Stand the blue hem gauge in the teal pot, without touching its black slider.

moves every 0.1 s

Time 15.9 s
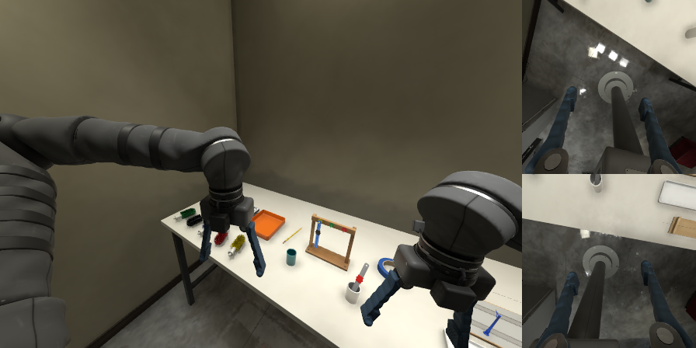C521 R567597299500600500596500472124e633538247 L483587326500600500596500473124e399516321

R500500500500500500495
R499501505501500500500
R497503513503501499483
R494506526505502497500
R491508539507504496486
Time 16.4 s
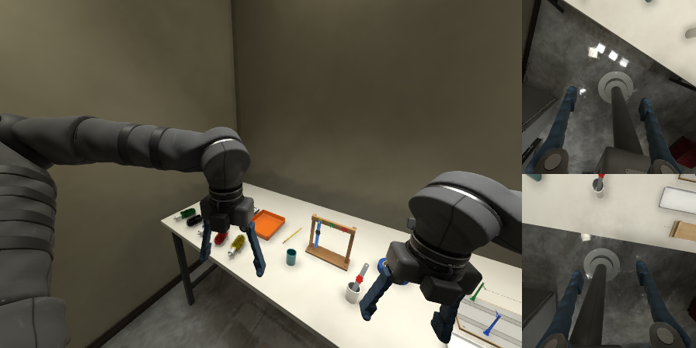C521 R566598304502600503596499471102e631538250 L483586326500600500596500473124e399516321

R489511551510505495500
R488512560512506495486
R487514565513506494500
R487514567514506494485
R487514568514506493500
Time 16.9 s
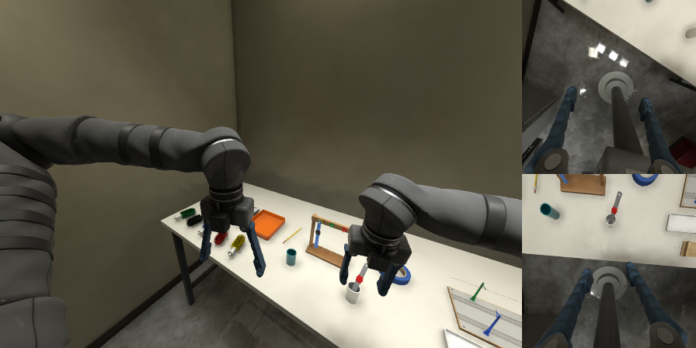C521 R561604329510598518593497463066e621539264 L483587326500600500596500473124e400515321

R488514568515506494485
R488515568515506494500e467513534
R489516567515506494488e466515532
R489516567514506493500e463516532
R490516568514505493500e461517530
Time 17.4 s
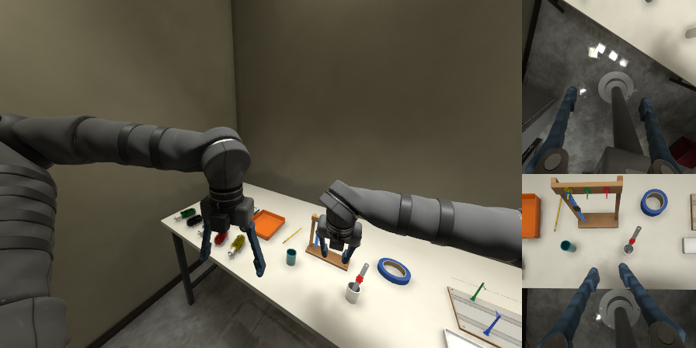C521 R557610357521591534589496454040e607543278 L483586326500600500596500473124e400515321

R491516568515506493500
R493517568515506494500
R495517567515506494500
R497518567514505493500
R500519563514505493500e453522520
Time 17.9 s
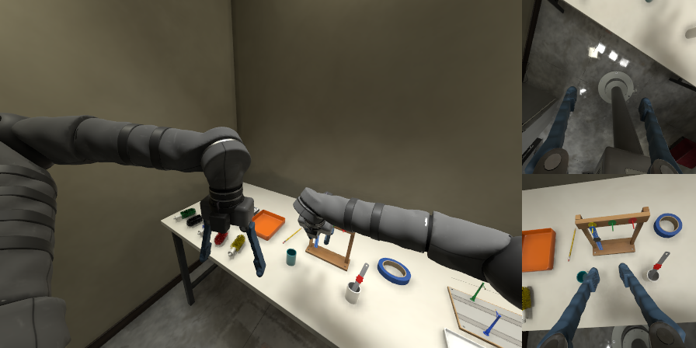C521 R554617384533581548584497446040e589551289 L483586326500600500596500473124e400515321

R503519558513505494500e456523517
R506517547512504495500
R508514535509503496500
R507510522
R505505511504501499500
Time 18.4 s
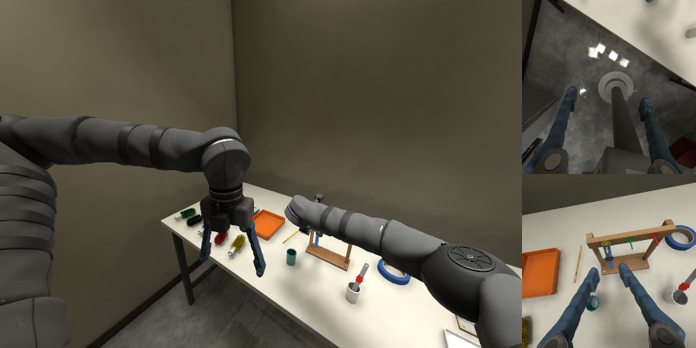C521 R557623400540573555581499442040e574560295 L483586326500600500596500473124e400515321

R503502505
hold
hold
hold
R504502504500500500496
R508505508500500500491
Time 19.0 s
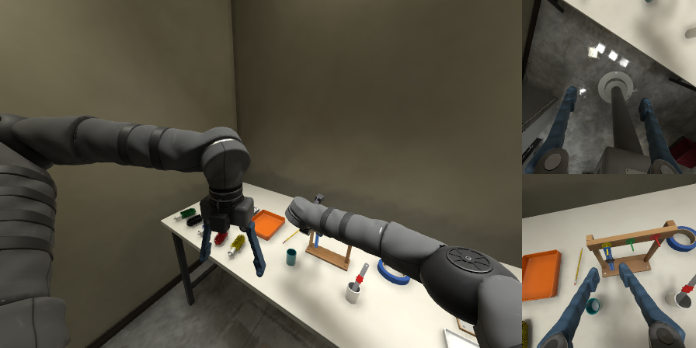C521 R557624401541572556581500441040e574561295 L483586326500600500596500473124e399516321

R512507513
R513507515500499500496
R512506514
R511505513
R509503511
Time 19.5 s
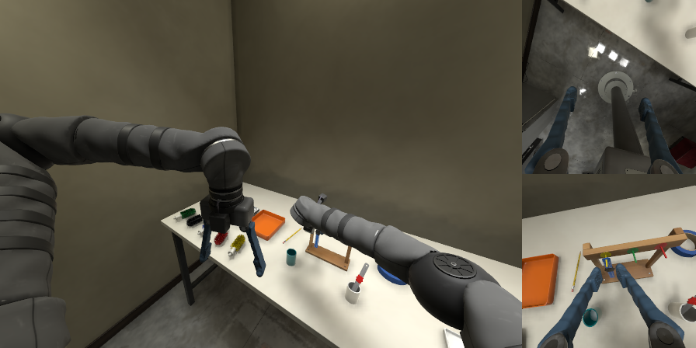C521 R563626407540572556581500442028e570565295 L483586326500600500596500473124e400516321

R507503509
R504502506
R503501503500500500497
hold
R501499501500500500480
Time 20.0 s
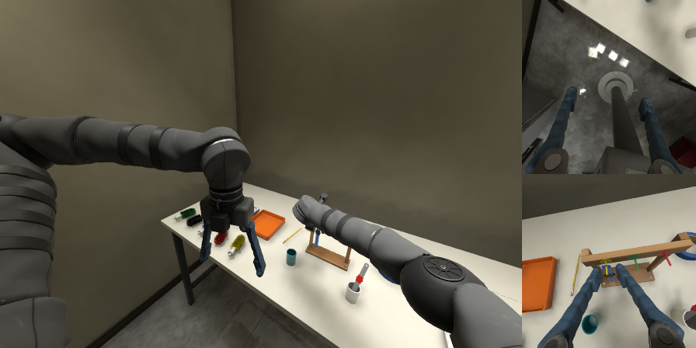C521 R564627409540572556581500442026e568567296 L483586326500600500596500473124e400516321

hold
hold
R499500500
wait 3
R499500498
R498499497
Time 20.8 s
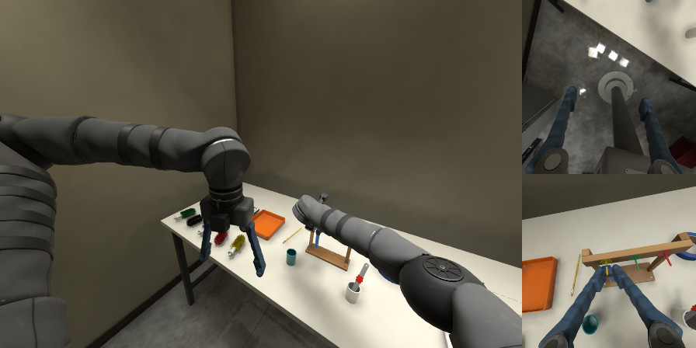C521 R564627409540572556582500442014e568566296 L483587326500600500596500473124e399516321

R496498494
R494498491
R492498489
R491498488
R491495489
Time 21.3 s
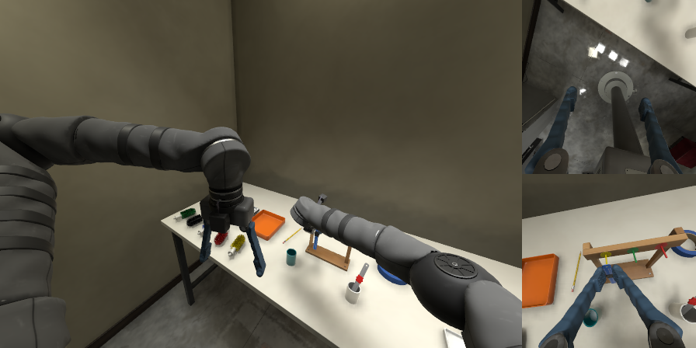C521 R561626406540572557582500442014e572564295 L483587326500600500596500473124e399516321

R491491492500500500500
R486487494500496500500
R479485495499491500500
R470486495499485500500
R464488495498482501500
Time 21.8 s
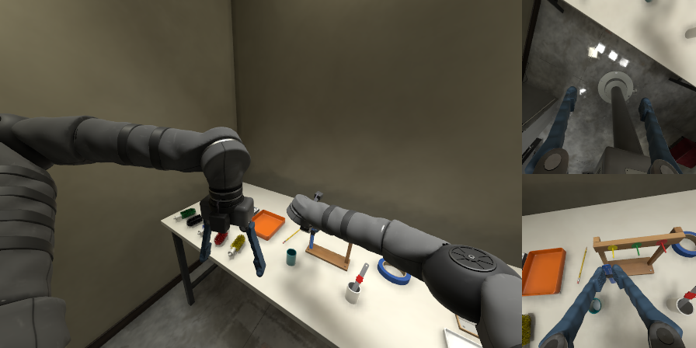C521 R555621403536572559586500449014e575559294 L483586326500600500596500473124e399516321

R460492494498480501500e512497497
R459494495499480501500
R462498495499482501500
R468501496499484501500
R475504496499487500500
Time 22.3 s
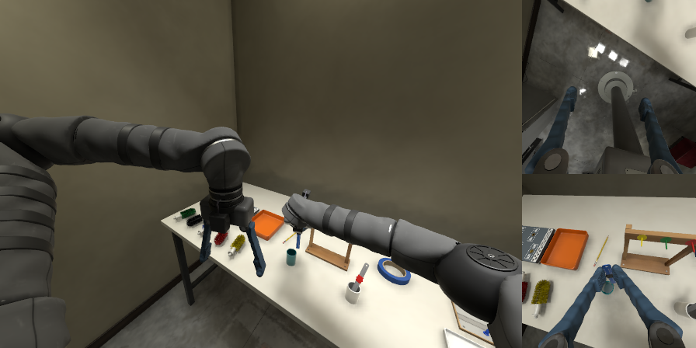C521 R539619401519574565596500473014e578558294 L483587326500600500596500473124e399516321

R482505497499490500500
R489504499500494500500
R494503500500497501500
R498501500
hold
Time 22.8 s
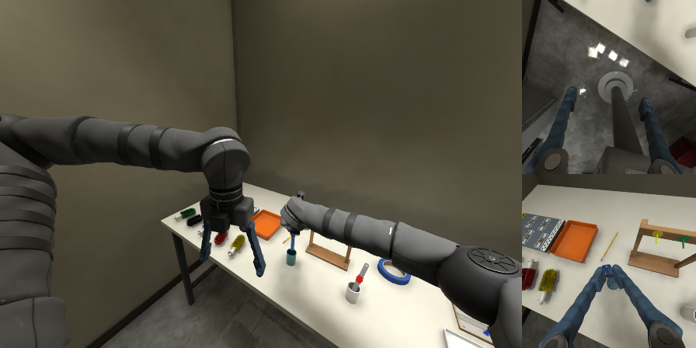C521 R534621400512574566598500482014e579560293 L483587326500600500596500473124e400516321

hold
R501508502499500500500
R501515504
R501523506498500501500
R500526506497500501500
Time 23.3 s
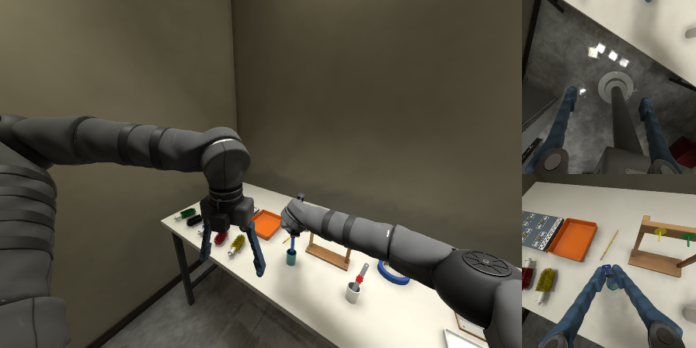C521 R534624401512575565598500482014e578562294 L483587326500600500596500473124e400516321

R501528506497500502500
R501527507497500502500
R501524505
R500518504
R501514502499500500500
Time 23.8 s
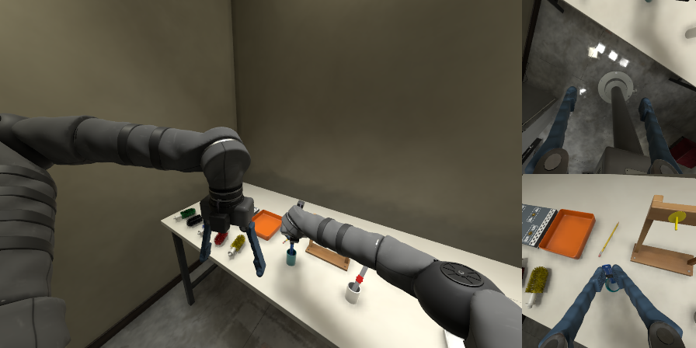C521 R535635403510578562598502482014e574569295 L483587326500600500596500473124e400515321

R501511501
hold
hold
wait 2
R500500500500500500526
hold
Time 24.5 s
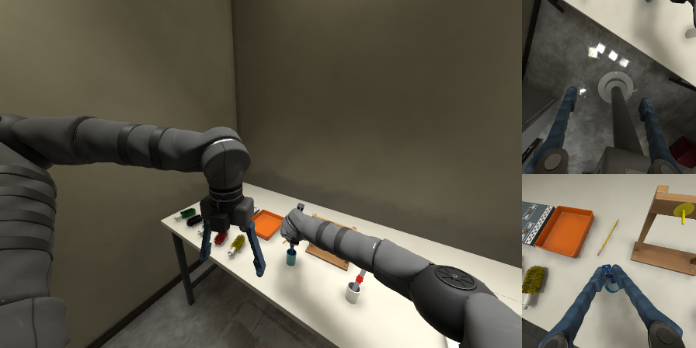C521 R535638404510578562598502482014e573571295 L483586326500600500596500473124e399516321

hold
hold
hold
hold
R499498497
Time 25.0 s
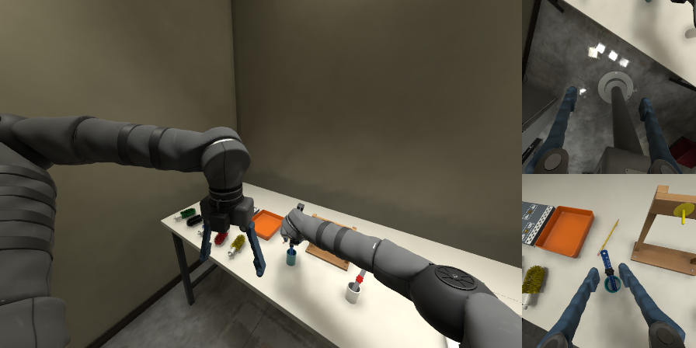C521 R535638404510578562598502482040e573571295 L483586326500600500596500473124e399516321

R498493492
R497485483
R496478475
R495472469e527476494
R494471466
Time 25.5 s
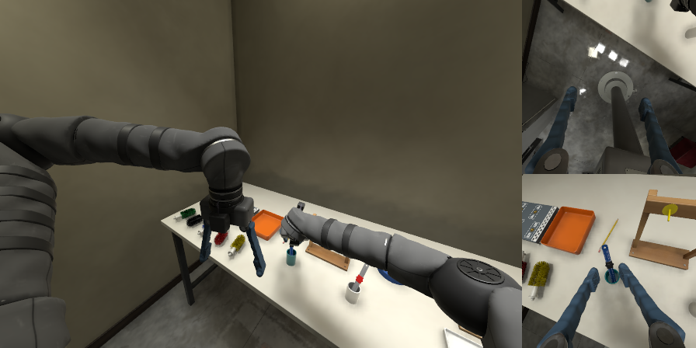C521 R533632397510578562598502482040e579565293 L483587326500600500596500473124e399516321

R494472468
R495477474
R497485482
hold
R500497496
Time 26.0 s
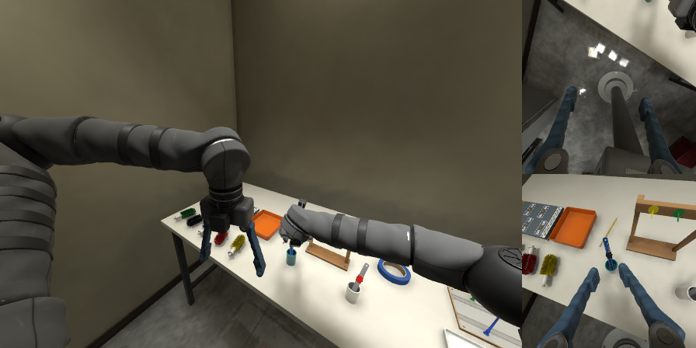C521 R532623387510578562598502482040e586557291 L483587326500600500596500473124e399516321

R500499499
hold
hold
hold
hold
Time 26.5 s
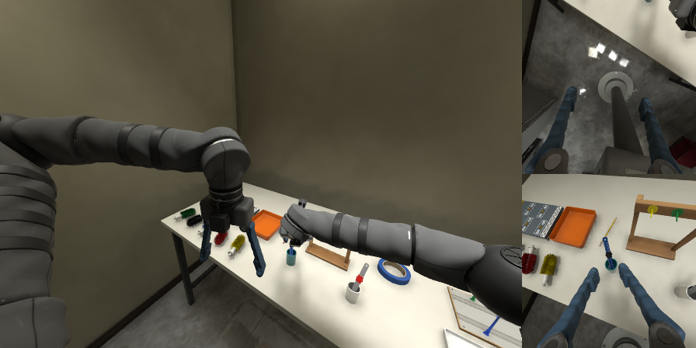C521 R532623387510578562598502482040e586557291 L483587326500600500596500473124e399516321

hold
hold
hold
hold
hold
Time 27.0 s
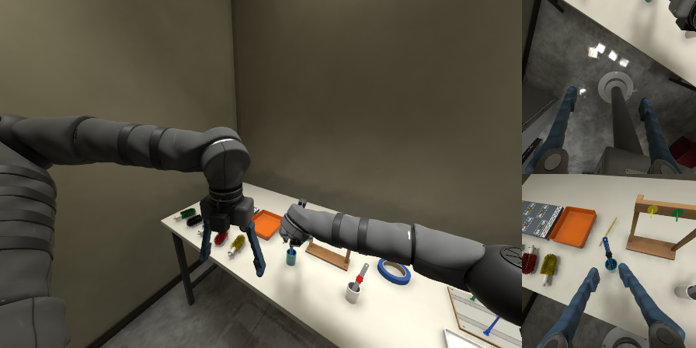C521 R532623387510578562598502482040e586557291 L483586326500600500596500473124e399516321

done
